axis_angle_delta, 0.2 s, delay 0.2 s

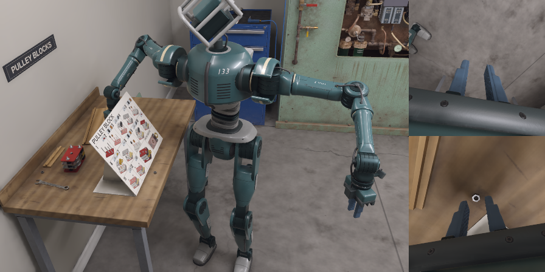R 101 -528 39, 0 0 -100, -93 36 0, 27. L 309 622 101, 0 0 -100, 80 60 0, 26. Base. Camera 1339 565 1042, -75 -37 -56, -42 91 -4

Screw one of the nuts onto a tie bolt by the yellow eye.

right position: 0.0 -0.1 -1.6; rotation: 0.10 -0.26 -0.96 0.1
left position: 0.0 0.0 0.0
base: 0.0 0.0 0.0
